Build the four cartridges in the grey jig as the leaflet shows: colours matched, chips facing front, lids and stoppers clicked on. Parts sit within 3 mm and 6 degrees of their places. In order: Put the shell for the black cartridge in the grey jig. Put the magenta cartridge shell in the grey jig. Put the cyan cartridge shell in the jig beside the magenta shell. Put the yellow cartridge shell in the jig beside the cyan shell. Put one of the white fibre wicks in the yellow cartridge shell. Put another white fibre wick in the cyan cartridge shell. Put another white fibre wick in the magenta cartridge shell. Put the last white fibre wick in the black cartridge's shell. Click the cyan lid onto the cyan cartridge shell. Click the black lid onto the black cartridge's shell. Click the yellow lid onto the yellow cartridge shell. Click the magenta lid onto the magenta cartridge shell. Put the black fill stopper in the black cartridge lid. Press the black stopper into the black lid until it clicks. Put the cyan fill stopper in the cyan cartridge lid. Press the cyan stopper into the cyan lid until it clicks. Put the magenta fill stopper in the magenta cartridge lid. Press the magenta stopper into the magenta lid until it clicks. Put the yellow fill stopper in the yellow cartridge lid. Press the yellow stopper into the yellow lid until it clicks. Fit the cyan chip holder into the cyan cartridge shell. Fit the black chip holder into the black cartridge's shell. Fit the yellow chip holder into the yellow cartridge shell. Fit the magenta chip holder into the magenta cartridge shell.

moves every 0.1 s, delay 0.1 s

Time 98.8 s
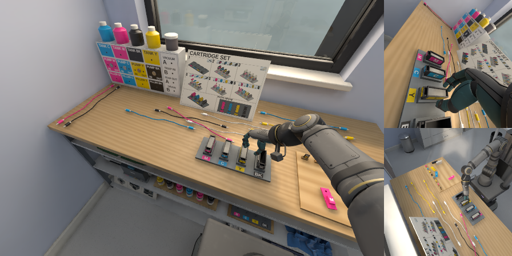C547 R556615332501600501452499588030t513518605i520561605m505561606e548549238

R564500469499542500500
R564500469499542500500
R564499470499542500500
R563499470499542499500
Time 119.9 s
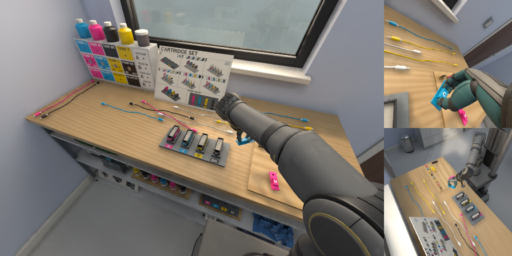C547 R553611339500600500593500536021t513523605i520556605m505556605e553549254

R422500521500458501500e499504516
R422501521500457501500
R423501521501458501500
R425503520501464501500
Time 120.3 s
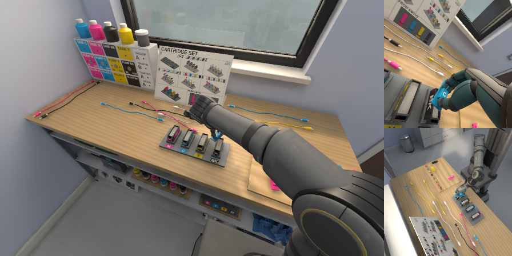C547 R528611346501600499567500574021t512523605i520556605m505556605e552550259

R431506518501472501500
R448511514500482501500
R466514510
R483512506
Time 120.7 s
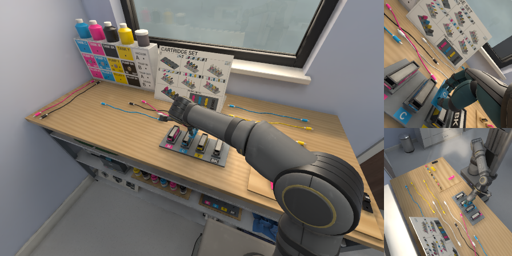C547 R505613351501600500538500592021t512523605i520556605m505556605e550554268

hold
hold
R500500500
hold
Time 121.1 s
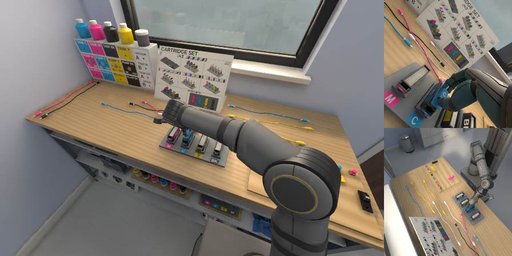C547 R501616353500600499535500594021t512523605i520556605m505556605e548556272

hold
Rt503516495
hold
Rt504516496
hold
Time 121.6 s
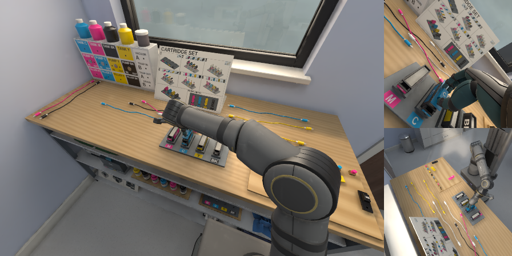C547 R500616353500600500535500594021t513522605i520556605m505556605e548556272

Rt501516495
Rt499517495m500492497
hold
hold
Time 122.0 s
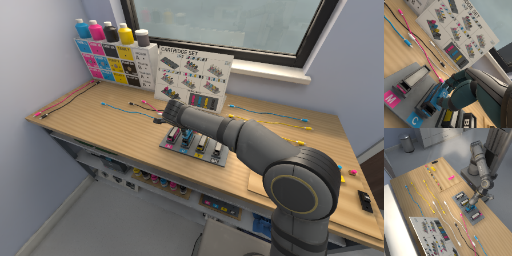C547 R500616353500600500535500594021t514522605i520556605m505556605e548556272

hold
hold
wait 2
R501500500500499498500
R500502500500498496500
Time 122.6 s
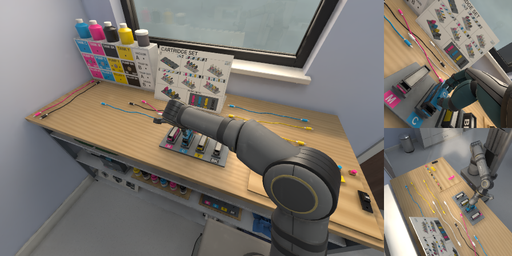C547 R500616353500600500535500594021t513522605i520556605m505556605e548556272

R499504500501498495500
R500505500
R501506500
R501507499500500499500
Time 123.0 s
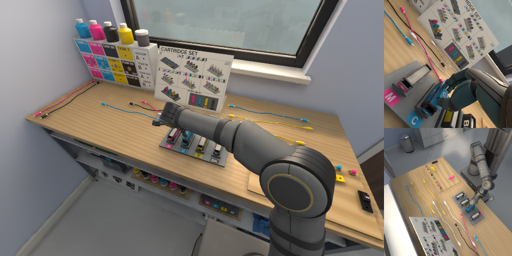C547 R500617353505600500534498594021t513522605i520556605m505556605e547557273

R501508499
R501508500
R501508500
R501509500
